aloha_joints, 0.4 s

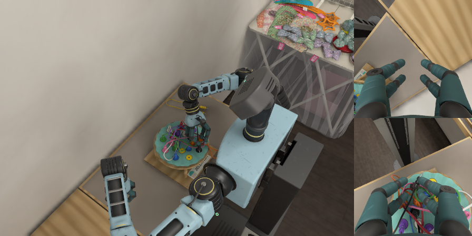R joints 53 40 -63 119 -83 100 -168, 285 -72 189, -47 22 -86, 43 90 0, 19, tips 19 -17 131, 19 17 131, -19 18 131, -19 -17 131. L joints 76 88 -74 128 -89 92 87, 363 337 230, 0 0 -100, 68 73 0, 30, tips 18 23 131, 19 -23 131, -19 -23 131, -19 23 131. Torso joints 754. Base. Camera -99 628 1360, 36 -50 -79, -81 -59 0
[1.329, 1.532, -1.293, 2.227, -1.557, 1.605, 1.515, 0.26, 0.018, 0.023, 0.131, 0.019, -0.023, 0.131, -0.019, -0.023, 0.131, -0.019, 0.023, 0.131, 0.918, 0.693, -1.093, 2.085, -1.446, 1.740, -2.938, 0.17, 0.019, -0.017, 0.131, 0.019, 0.017, 0.131, -0.019, 0.018, 0.131, -0.019, -0.017, 0.131, 0.754, 0.000, 0.000, 0.000]

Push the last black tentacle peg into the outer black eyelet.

[1.329, 1.533, -1.293, 2.228, -1.557, 1.605, 1.515, 0.27, 0.018, 0.023, 0.131, 0.019, -0.023, 0.131, -0.019, -0.023, 0.131, -0.019, 0.023, 0.131, 0.957, 0.695, -1.055, 2.099, -1.384, 1.777, -2.904, 0.17, 0.019, -0.017, 0.131, 0.019, 0.017, 0.131, -0.019, 0.018, 0.131, -0.019, -0.018, 0.131, 0.754, 0.000, 0.000, 0.000]
